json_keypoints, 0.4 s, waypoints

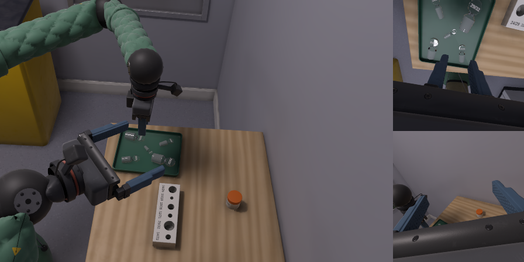R 658 -158 409, 79 60 -12, 60 -80 -4, 110. L 644 136 142, -2 -5 -100, -8 -100 6, 35. Camera 698 -588 955, 9 66 -75, 99 -2 11
{"right": {"points": [563.6, -229.9, 422.8, 619.3, -105.8, 411.6, 697.5, -209.5, 406.1]}, "left": {"points": [646.2, 142.7, 262.1, 641.9, 108.7, 143.8, 646.1, 163.5, 140.8]}}

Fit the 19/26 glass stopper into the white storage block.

{"right": {"points": [563.9, -230.1, 422.5, 619.6, -106.0, 411.2, 697.8, -209.7, 405.8]}, "left": {"points": [692.2, 122.4, 203.5, 644.2, 87.6, 95.7, 638.9, 142.3, 94.3]}}
